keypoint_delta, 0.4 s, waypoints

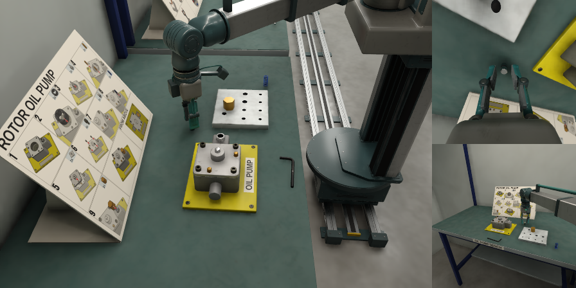R -86 582 749, 0 100 0, 38 0 -93, 30. Base. Camera 1477, -2 67 74, 100 3 0

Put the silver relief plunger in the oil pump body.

R500501500511500472489500528 B500500500
